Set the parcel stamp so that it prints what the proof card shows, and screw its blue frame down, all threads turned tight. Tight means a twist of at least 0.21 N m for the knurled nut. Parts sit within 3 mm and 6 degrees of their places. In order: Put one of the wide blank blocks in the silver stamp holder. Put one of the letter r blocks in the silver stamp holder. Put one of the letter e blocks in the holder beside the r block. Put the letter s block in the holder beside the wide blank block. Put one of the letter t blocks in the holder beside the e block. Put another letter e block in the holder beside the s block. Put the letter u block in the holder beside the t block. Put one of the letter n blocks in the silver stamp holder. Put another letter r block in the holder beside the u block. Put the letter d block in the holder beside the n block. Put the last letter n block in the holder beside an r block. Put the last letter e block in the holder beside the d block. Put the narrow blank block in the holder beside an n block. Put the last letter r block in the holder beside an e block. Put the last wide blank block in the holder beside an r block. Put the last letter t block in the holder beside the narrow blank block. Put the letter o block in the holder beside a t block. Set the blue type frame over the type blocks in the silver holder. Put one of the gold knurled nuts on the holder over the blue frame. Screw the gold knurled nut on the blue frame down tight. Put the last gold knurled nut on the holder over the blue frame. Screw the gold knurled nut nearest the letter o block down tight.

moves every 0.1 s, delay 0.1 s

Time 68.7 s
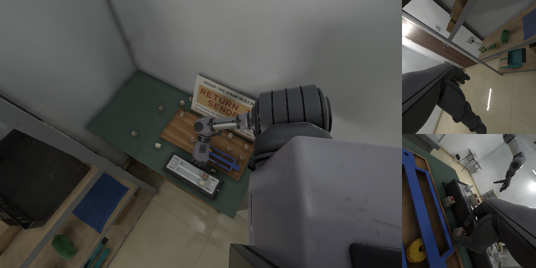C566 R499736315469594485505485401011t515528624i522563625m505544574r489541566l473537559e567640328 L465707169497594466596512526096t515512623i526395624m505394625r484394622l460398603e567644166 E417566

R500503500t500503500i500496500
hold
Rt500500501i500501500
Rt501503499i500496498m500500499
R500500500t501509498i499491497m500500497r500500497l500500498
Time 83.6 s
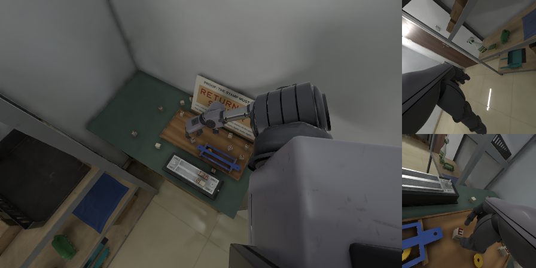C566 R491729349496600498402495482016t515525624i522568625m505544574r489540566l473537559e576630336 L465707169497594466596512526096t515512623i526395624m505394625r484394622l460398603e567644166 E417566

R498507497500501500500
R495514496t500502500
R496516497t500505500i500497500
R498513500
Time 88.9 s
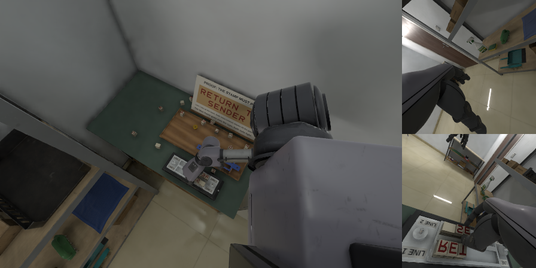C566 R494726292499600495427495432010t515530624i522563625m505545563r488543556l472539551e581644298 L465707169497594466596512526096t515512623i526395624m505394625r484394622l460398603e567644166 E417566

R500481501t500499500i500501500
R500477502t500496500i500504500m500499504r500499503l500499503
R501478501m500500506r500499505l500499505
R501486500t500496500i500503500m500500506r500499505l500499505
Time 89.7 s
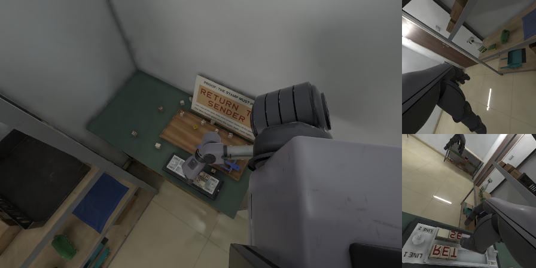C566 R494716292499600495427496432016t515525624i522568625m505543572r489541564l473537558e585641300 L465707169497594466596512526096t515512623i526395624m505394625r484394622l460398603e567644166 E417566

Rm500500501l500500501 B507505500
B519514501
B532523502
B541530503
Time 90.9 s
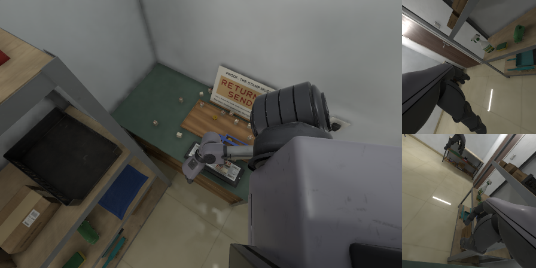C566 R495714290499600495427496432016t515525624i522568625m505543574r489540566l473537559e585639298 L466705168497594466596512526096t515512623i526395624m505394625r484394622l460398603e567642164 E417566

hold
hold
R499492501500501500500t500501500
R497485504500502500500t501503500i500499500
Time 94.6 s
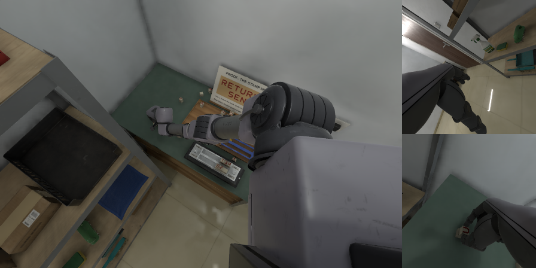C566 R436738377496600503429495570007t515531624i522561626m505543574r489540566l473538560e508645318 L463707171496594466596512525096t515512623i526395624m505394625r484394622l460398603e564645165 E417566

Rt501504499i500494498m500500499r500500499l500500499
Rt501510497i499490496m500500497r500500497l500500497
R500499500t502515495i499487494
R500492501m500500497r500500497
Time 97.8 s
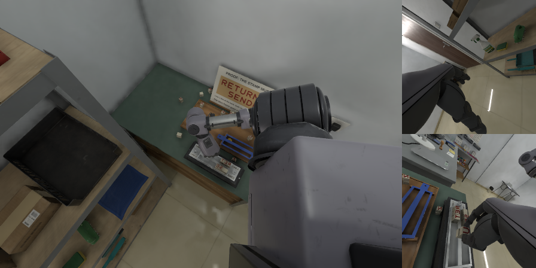C566 R517715320504600497561495421005t514532624i522559625m505544563r488542556l472539551e571640327 L463707171497594466596512525096t515512623i526395624m505394625r484394622l460398603e564645165 E417566

R506509496501493500500
R502508500
hold
R499501500500500499500
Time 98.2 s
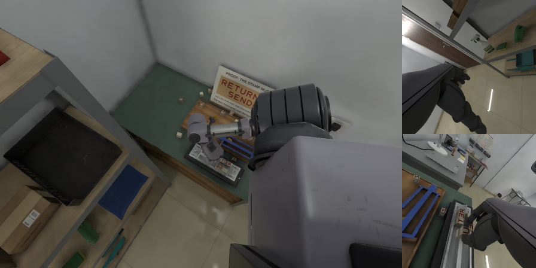C566 R520715317504600498568496426005t514532624i522559625m505544563r488542556l472539551e571639320 L466705167497594466596512526096t515512623i526395624m505394625r484394622l460398603e568642164 E417566

R500500500
hold
hold
hold
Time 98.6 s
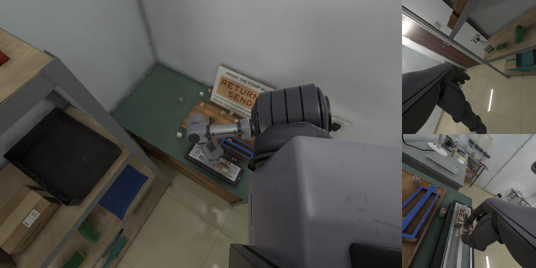C566 R520715317504600497568495427005t514532624i522559625m505544563r488542556l472539551e571640320 L466705167497594466596512526096t515512623i526395624m505394625r484394622l460398603e568642164 E417566

R499503501500502500500
R500507501501504500500t505514496m500501500r500501500l500501500
R500511501
R501514500
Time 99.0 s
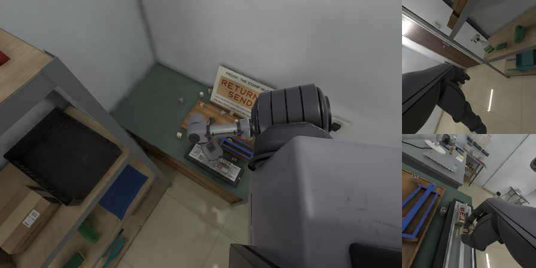C566 R519720319504600498564496423005t515532624i522559625m505545563r488543556l472540551e570642321 L463707171496594466596512525096t515512623i526395624m505394625r484394622l460398603e564645165 E417566

R500513499
R500510500
R500507501
R501506501
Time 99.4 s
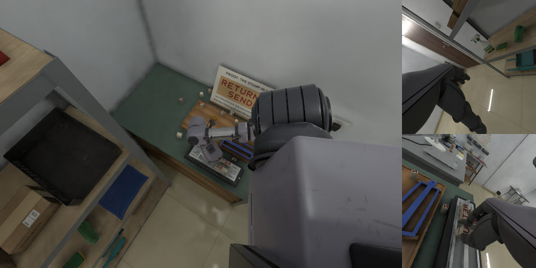C566 R520722317504600498565496424005t516533624i522560626m505545563r488543556l472540551e569642317 L466705167497594466596512526096t515512623i526395624m505394625r484394622l460398603e568642164 E417566

R502506502500500500500
R501503501t502514496
hold
hold
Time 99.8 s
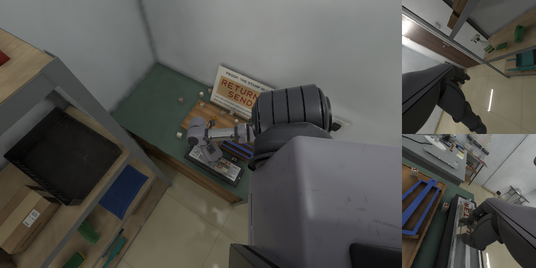C566 R520724317504600498565496424005t515533624i522560626m505545563r488543556l472540551e568643316 L466705167497594466596512526096t515512623i526395624m505394625r484394622l460398603e568642164 E417566

R501495501
R500489501
R500485501
R499483500
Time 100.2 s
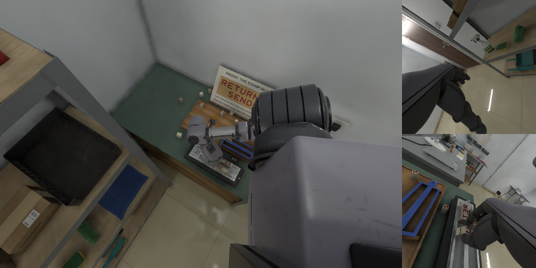C566 R519723319504600498564496423005t515533624i522559626m505545563r488543556l472540551e569644319 L463707171496594466596512525096t515512623i526395624m505394625r484394622l460398603e564645165 E417566

R499485501
R500490501
R500495500
hold
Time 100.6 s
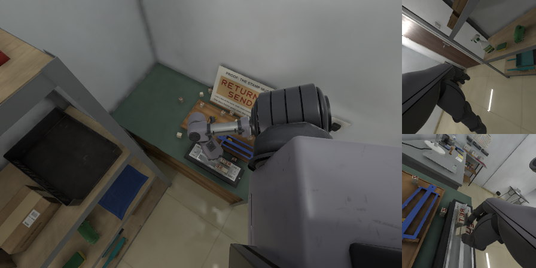C566 R519717320504600498564496423005t515533624i522559626m505545563r488543556l472540551e571641323 L463707171496594466596512525096t515512623i526395624m505394625r484394622l460398603e564645165 E417566

hold
hold
hold
R501500501495499503500
R501501502490498506500
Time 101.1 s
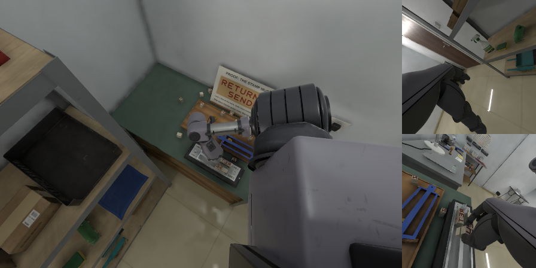C566 R519718319504600497564495423005t515533624i522559626m505545563r488543556l472540551e571640325 L463707171496594466596512525096t515512623i526395624m505394625r484394622l460398603e564645165 E417566

R503502505485497508500
R503503504481497510500
R502505503484498509500
R501508502491499506500
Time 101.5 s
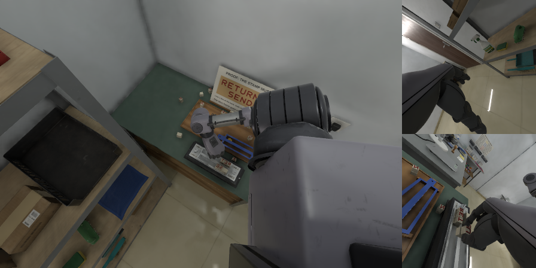C566 R520716318493597477569488429005t515533624i522559626m505545563r488543556l472540551e572633332 L466705167497594466596512526096t515512623i526395624m505394625r484394622l460398603e568642164 E417566

R500513500
R501516499498500500500
R501513499
R500509500
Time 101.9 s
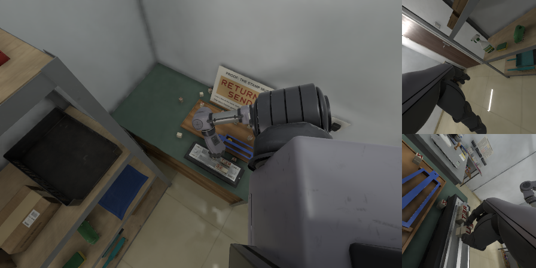C566 R520723320488594468569485429005t515533624i522559626m505545563r488543556l472540551e569637332 L463707171496594466596512525096t515512623i526395624m505394625r484394622l460398603e564645165 E417566

R501508501
R501507501501500500500
hold
hold
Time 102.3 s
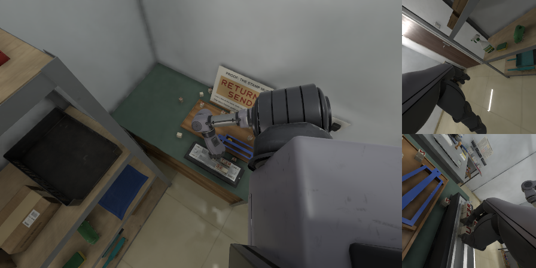C566 R520727320488594468569485429005t515533624i522559626m505545563r488543556l472540551e568639330 L463707171496594466596512525096t515512623i526395624m505394625r484394622l460398603e564645165 E417566

Rt503510497i499489496
Rt501503499i500496499
Rt500499500i500501500
hold
Rt500499500i500501500
hold
Rt500497500i500503500
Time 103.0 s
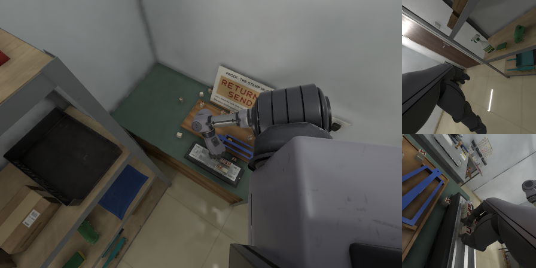C566 R520727320489594469569485429008t514531624i522562626m505545563r488543556l472540551e568639330 L463707171496594466596512525096t515512623i526395624m505394625r484394622l460398603e564645165 E417566

hold
Rm500500501
Rt501499500m500499505r500498504l500499504
R500499500i500501500m500499506r500497506l501497505
R501492500t501497500i501504500m500500506r500497507l501498506
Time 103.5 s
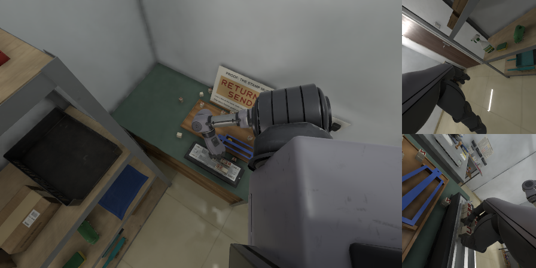C566 R520727320489594469569485429012t514528624i522564626m505545564r488543557l472540551e568639330 L463707171496594466596512525096t515512623i526395624m505394625r484394622l460398603e564645165 E417566

R505486500m500500506r500499506l500499504
R519487500502500499500t500497500m500499505r500500504l500500503
R534492499505500499500m500499504l500500502
R546496497506500499500
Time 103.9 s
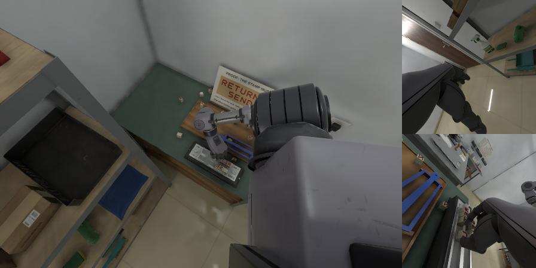C566 R525722320489595471569486429016t515525624i522568626m505544573r489540565l473538558e576632334 L463707171496594466596512525096t515512623i526395624m505394625r484394622l460398603e564645165 E417566

R549501497506500498500r500500501l500500501
R537512498505500499500
R522521499503500499500
R509520499
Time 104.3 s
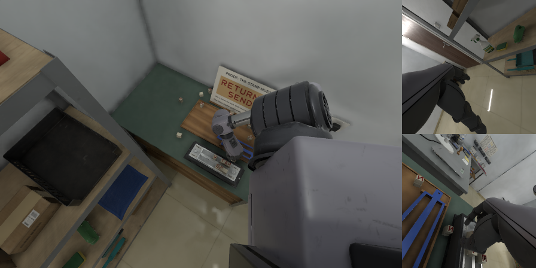C566 R543725319491597479569491428016t515525624i522568626m505544574r489540566l473538559e585627331 L463708171497594466596512525096t515512623i526395624m505394625r484394622l460398603e564645165 E417566

R502514500
R500507501
hold
hold
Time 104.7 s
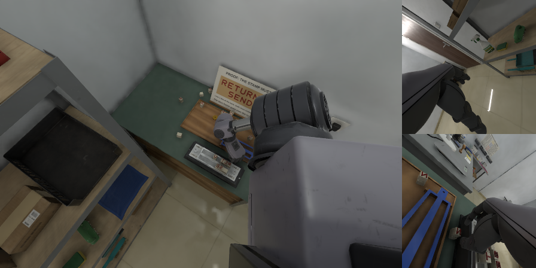C566 R545728318492597479570491429016t515525624i522568626m505544574r489540566l473538559e585628327 L466705167497594466596512526096t515512623i526395624m505394625r484394622l460398603e568642164 E417566

hold
hold
R502508498499500500500
R505515498497500500500t500501500i500497499
R504516498t500504500i499494499
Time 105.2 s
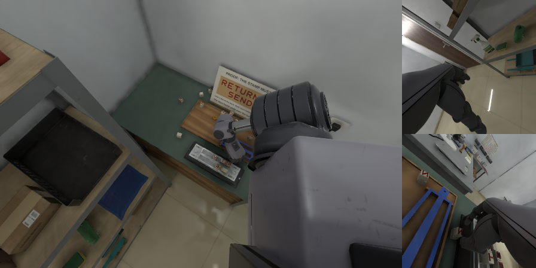C566 R545733319491597478569490428016t515525624i522568626m505544574r489540566l473538559e584631327 L463708171496594466596512525096t515512623i526395624m505394625r484394622l460398603e564645165 E417566

R502513500i499494500
R500507500t500504500
Rt500504500i500496500
Ri500495500
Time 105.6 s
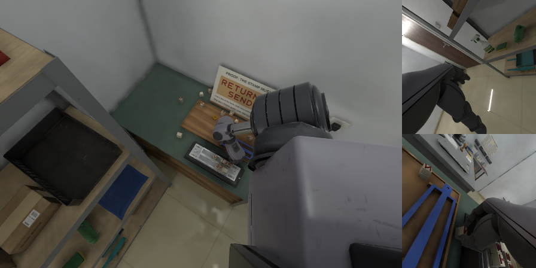C566 R546735317492597477570489429009t515529624i522562626m505544574r489540566l473538559e582632323 L466705167497594466596512526096t515512623i526395624m505394625r484394622l460398603e568642164 E417566

R500500500t500504500i500494500
Rt501503499i500496499
Rt501508497i499492496m500500498r500500498l500500498
R500499500t502514495i499487494m500500497r500500497
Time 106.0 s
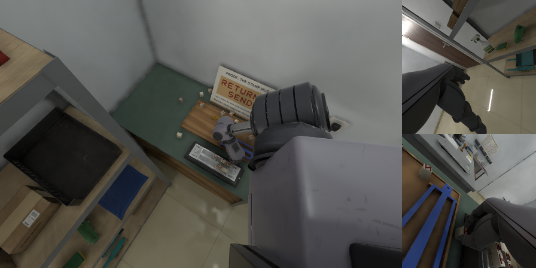C566 R546737319492597477569489428007t515530624i522560626m505544574r489540566l473538559e581635324 L463707171496594466596512525096t515512623i526395624m505394625r484394622l460398603e564645165 E417566

R500493500m500500497l500500497
R500483500m500500497r500500497
R500470501500501500500m500500497r500500497l500500498
R498461501500504500500m500500497l500500498
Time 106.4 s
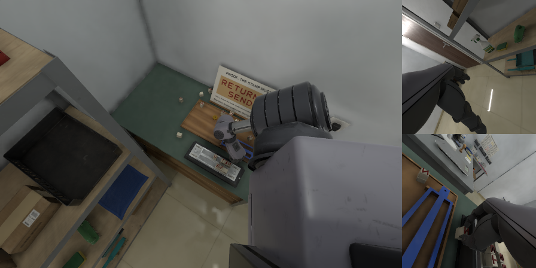C566 R546730317492597477570489429005t514531623i522559625m505544570r489540562l473538556e584630325 L466705167497594466596512526096t515512623i526395624m505394625r484394622l460398603e568642164 E417566

R493461499500512500500m500500497r500500497l500500498
R488469496500521499500
R484479493500528499500t503513497m500500497r500501497l500501498
R481488493500532499500
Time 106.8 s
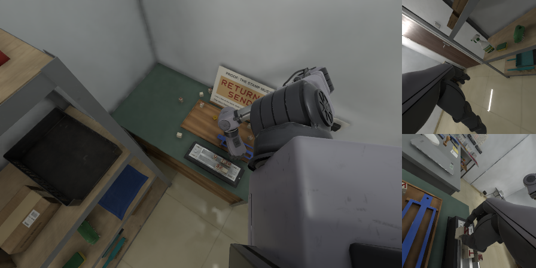C566 R542717318488597481551489415005t514532623i522559625m505544567r489540559l473538554e587616342 L463708171497594466596512525096t515512623i526395624m505394625r484394622l460398603e564645165 E417566

R480494493500533499500m500500497r500501498l500501498
R480497494500534500500
R480499493500534500500m500501498r500501498l500501498
R480500494500533499500
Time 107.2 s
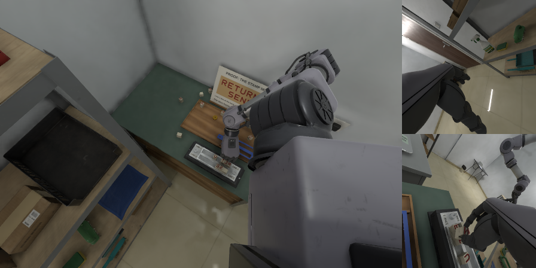C566 R534712313482598488507489401005t514531624i522559625m505544564r488541557l473539552e587604348 L466705167497594466596512526096t515512623i526395624m505394625r484394622l460398603e568642164 E417566

R479501493500532499500
R479501493500533499500
R480500493500533499500
R480500493500532500500
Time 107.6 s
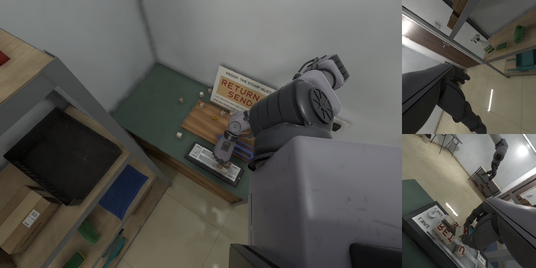C566 R524715313481598498458490410006t514531624i522559625m505545563r488542556l472540551e592607344 L463707171496594466596512525096t515512623i526395624m505394625r484394622l460398603e564645165 E417566

R483502495500528500500
R486503496500522500500
R492506498501513500500
R496509499501506500500
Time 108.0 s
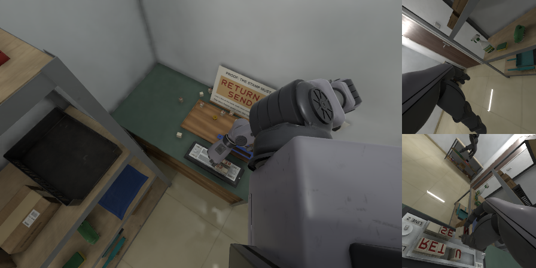C566 R518713308483598504429490431006t514531624i522559625m505545563r488542556l472540551e601612325 L466705167497594466596512526096t515512623i526395624m505394625r484394622l460398603e568642164 E417566

hold
R500502500
hold
hold
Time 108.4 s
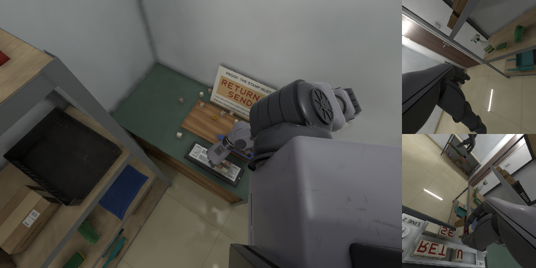C566 R517718311483598505426490433006t514531624i522559625m505545563r488542556l472540551e601617323 L463707171496594466596512525096t515512623i526395624m505394625r484394622l460398603e564645165 E417566

hold
R500500500503502502500
R500502500505504504500
R500507499504504503500
R500512500
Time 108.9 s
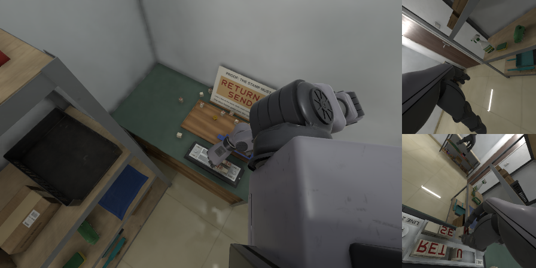C566 R517718311480598509425491435006t514531624i522559625m505545563r488542556l472540551e602617319 L463707171496594466596512525096t515512623i526395624m505394625r484394622l460398603e564645165 E417566

R500513500501501500500
R500512500
R501510499
R501508500
